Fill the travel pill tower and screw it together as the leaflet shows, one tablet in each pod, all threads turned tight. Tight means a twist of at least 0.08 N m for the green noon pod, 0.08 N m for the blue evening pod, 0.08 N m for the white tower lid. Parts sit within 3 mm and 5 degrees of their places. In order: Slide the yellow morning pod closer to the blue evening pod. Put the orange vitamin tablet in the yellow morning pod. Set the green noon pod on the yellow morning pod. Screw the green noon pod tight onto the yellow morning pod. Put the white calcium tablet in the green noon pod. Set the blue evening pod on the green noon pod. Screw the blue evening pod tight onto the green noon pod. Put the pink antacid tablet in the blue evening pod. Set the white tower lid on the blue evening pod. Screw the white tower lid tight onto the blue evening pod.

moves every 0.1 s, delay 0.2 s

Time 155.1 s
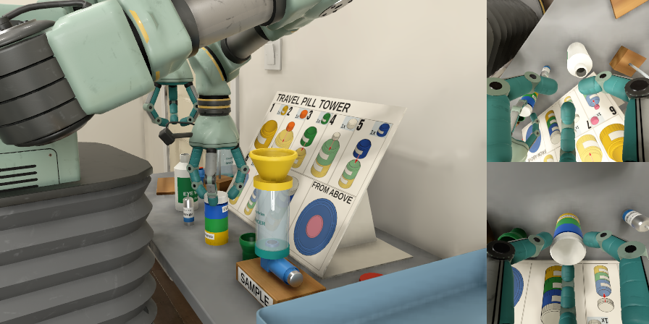C513 R487561452500600500503500600042t500471647i525514647m474515647e524472400 L462535496500600500484500599028t500522632i519489632m481489632e400467528

R500501499t500508497i489493495m511493495
R500504499501504500500t500518493i478487488m522487489
R499505498501525500500t500525489i470483482m529483483
R500504498500549500500i471485483m528484484
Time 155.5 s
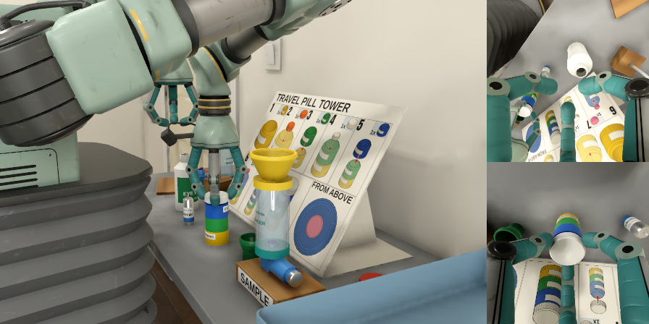C513 R487561453500600500500500600038t500472646i523513646m476514646e524473400 L462535496500600500484500599028t500522632i519489632m481489632e400467528

R500504498500568500500t500523489
R500504499500576501500
R500503499500579500500
R500503498500579500500
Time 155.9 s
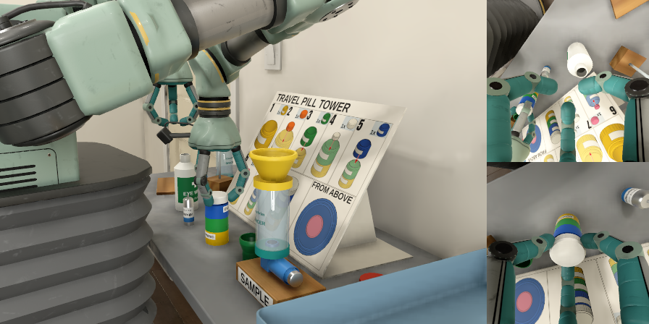C513 R487561452500600500559500580037t500474646i523513646m476514646e525475400 L462535496500600500484500599028t500522632i519489632m481489632e400467528

R500503498500580500500
R500503498500580500500
R500503498500580500500
R499503498500580500500
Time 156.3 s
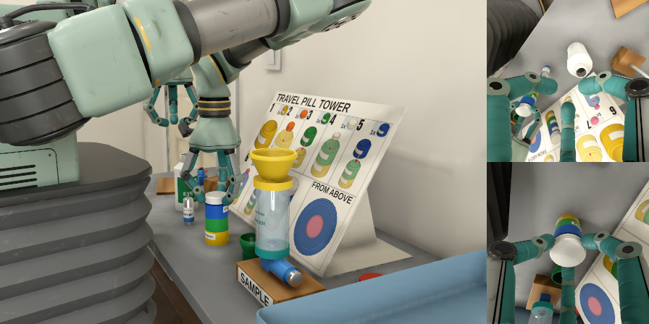C513 R487562453500600500600500504037t500474646i523513646m476514646e526478400 L462535496500600500484500599028t500522632i519489632m481489632e400467528

R499503498500579500500
R499503497500579500500
R499503497500579500500
R499503497500580500500
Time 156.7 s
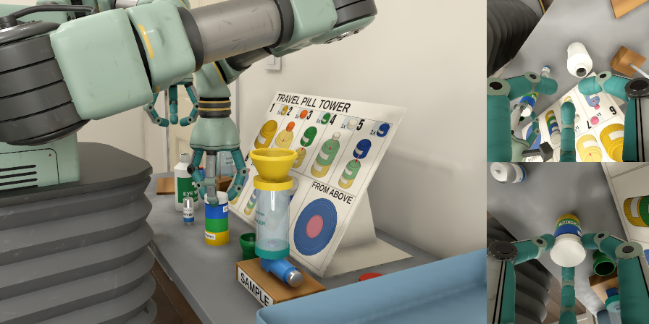C513 R487562453500600500566500425037t500474645i523513646m476514646e528482399 L462535496500600500484500599028t500522632i519489632m481489632e400467528

R499503498500580500500
R499503498500580500500
R499503498500580500500
R499503498500580500500
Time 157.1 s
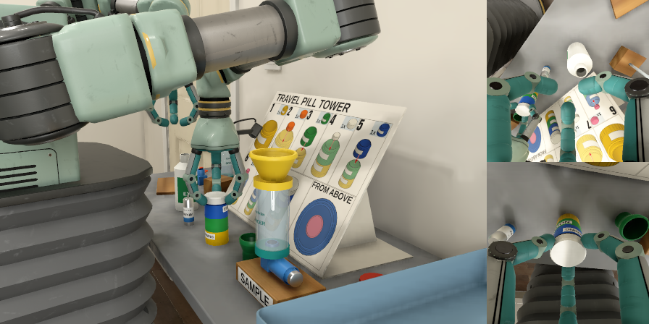C513 R487562453500600500482500402037t500474645i523513646m476514646e529487399 L462535496500600500484500599028t500522632i519489632m481489632e400467528

R499503498500579500500
R499503498500579500500
R499503499500579500500e503522500
R499503499500580500500
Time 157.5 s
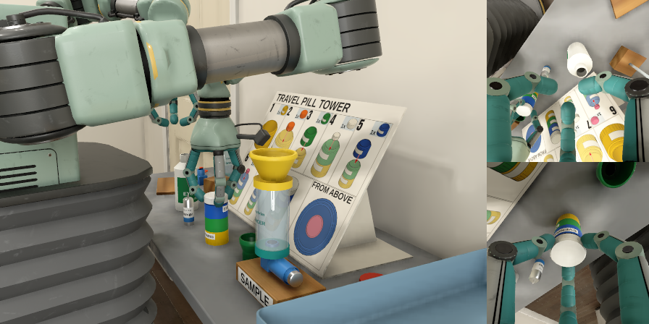C513 R487562452500600500412500452037t500474645i523513646m476514646e530493398 L462535496500600500484500599028t500522632i519489632m481489632e400467528

R499503499500580500500
R499503499500580500500
R499503499500580500500
R499503499500575500500
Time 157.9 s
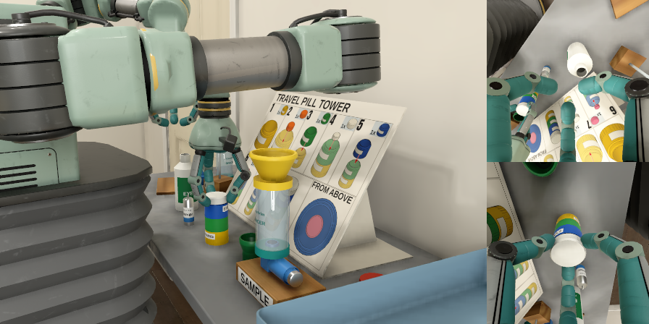C513 R487562452500600500408500539037t500474645i523513646m476514646e531500398 L462535496500600500484500599028t500522632i519489632m481489632e400467528

R499501499500555500500
R500499499t500517493i477489489m521486489
Rt500506498i492496497m508495497
Rt500499500i501500500m500501500
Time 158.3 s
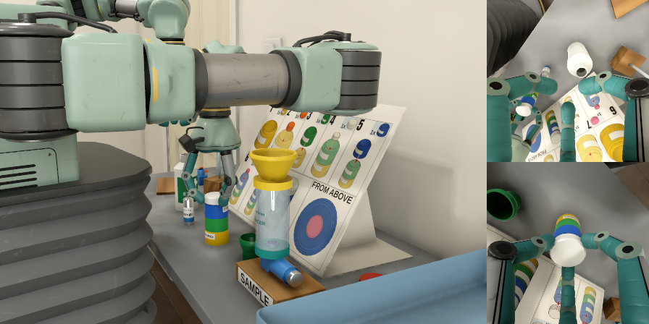C513 R487562452500600499453501588037t500474646i523513646m476514646e531506399 L462535496500600500484500599028t500522632i519489632m481489632e400467528

Rt500498500i502500500m499501500
R499500499501501500500t500497500i502501500m498501500
Rt500497500i503502500m497502500
Rt500494500i505504500m496502500
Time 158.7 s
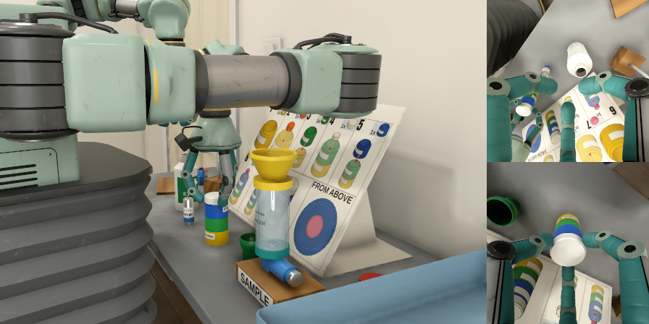C513 R487562452500600500455500590044t500470646i526514646m474516646e531506399 L462535496500600500484500599028t500522632i519489632m481489632e400467528

Rt500496500i504503500
hold
R500498498
R500498498500496500500t500499500
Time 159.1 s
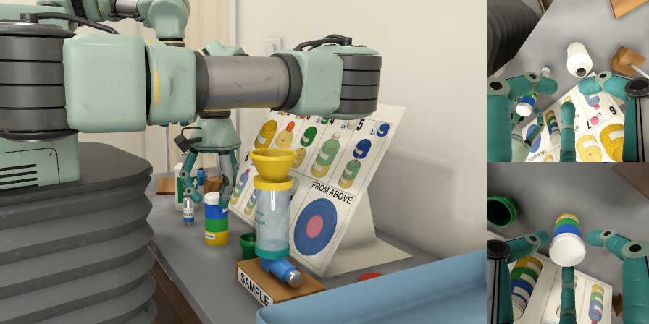C513 R487562453500600500456500590052t500466646i530517646m470517646e531506398 L462535496500600500484500599028t500522632i519489632m481489632e400467528

R500495498500475500500
R500493498500451500500
R500490499500433500500
R499489499500425500500
R499489499500422500500
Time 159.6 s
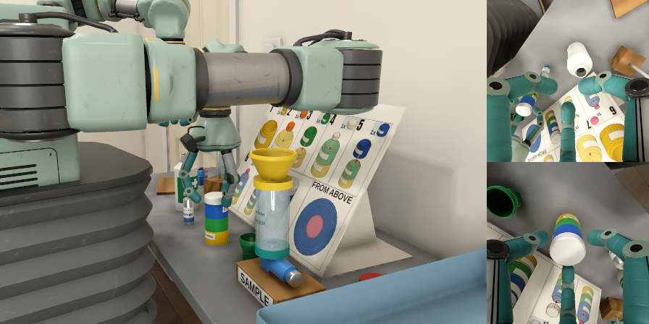C513 R487561452500600500429500571053t500465646i530517646m470518646e531501398 L462535496500600500484500599028t500522632i519489632m481489632e400467528

R500489499500422500500t500503500i497498500m503498500
R500492499500422500500t500511500i490494500m510494500
R500495499500422500500
R500498498500421500500t500502500i497498499m503498499
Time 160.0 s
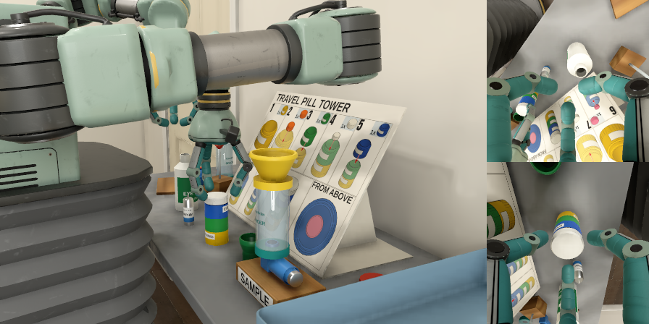C513 R487557452500600500400500491050t500467646i528517646m472517646e530492398 L462535496500600500484500599028t500522632i519489632m481489632e400467528

R500498498500421500500t500509497i487493495m512493495
R500498498500421500500t500501500i497499500m502498500
R499499498500421500500t500509497i489494496m510494496
R499499499500421500500t500499502i504502503m497502503
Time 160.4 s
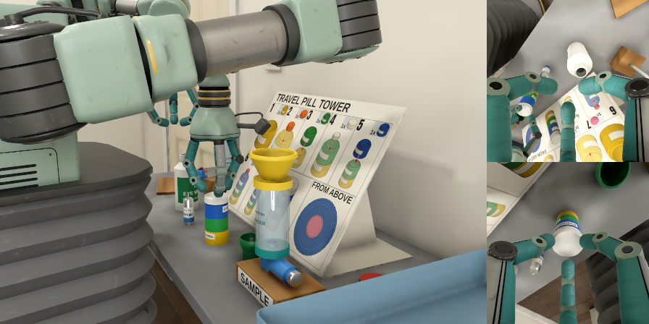C513 R487557452500600500445500416026t500477645i517510644m483510644e529486398 L462535496500600500484500599028t500522632i519489632m481489632e400467528

R500499499500421500500t500502500i497498499m503498499
R500499498500422500500t500497502i506503503m495503503
R500498498500422501500t500498501
R499499498500422501500
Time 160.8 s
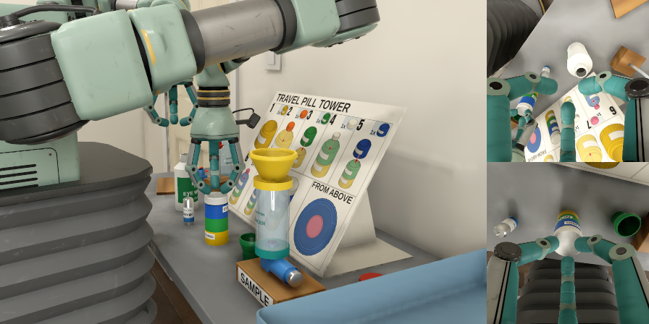C513 R487557453501600500542500409022t500479645i515509645m484509645e528481398 L462535496500600500484500599028t500522632i519489632m481489632e400467528

R500499499500421501500
R500499499501421500500
R500499499501421500500
R499498499500421500500
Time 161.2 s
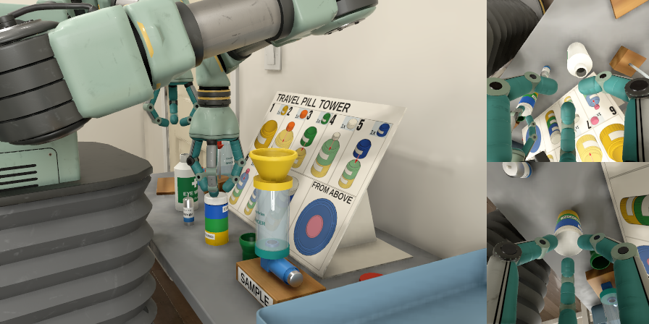C513 R487557452500600500594500465029t500477646i519511647m481511647e526477398 L462535496500600500484500599028t500522632i519489632m481489632e400467528

R500499498500425500500
R500499499500446500500
R500499498
R500498499500489500500
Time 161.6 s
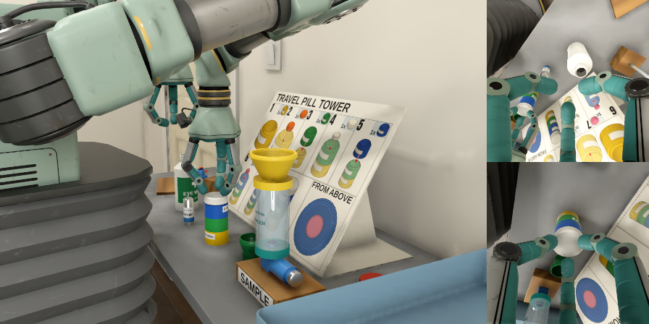C513 R487557452500600500584500555029t500477646i520511647m481511647e525474399 L462535496500600500484500599028t500522632i519489632m481489632e400467528

hold
hold
R499499498
R499499498500487500500
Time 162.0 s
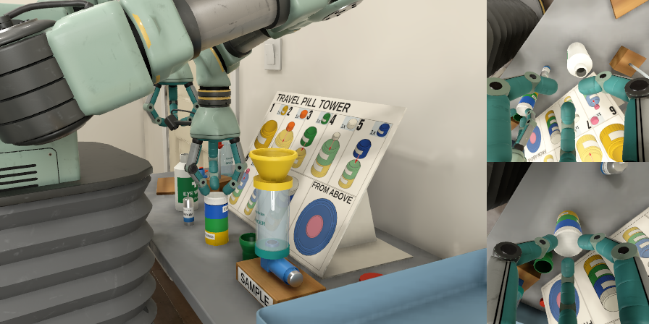C513 R487557453500600500578500563029t500477646i520511647m481511647e525474399 L462535496500600500484500599028t500522632i519489632m481489632e400467528

R499499499500463500500
R500499499500441500500
R500499499500428500500
R500500499500437500500
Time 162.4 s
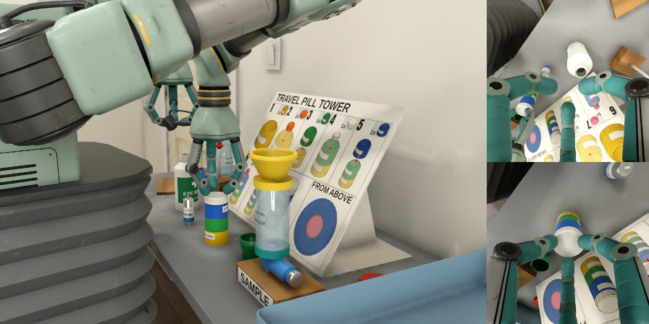C513 R487557453500600500562500579029t500477646i520511647m481511647e525473399 L462535496500600500484500599028t500522632i519489632m481489632e400467528

R500503499500459500500
R500504499
R500505498500493500500
R499505498
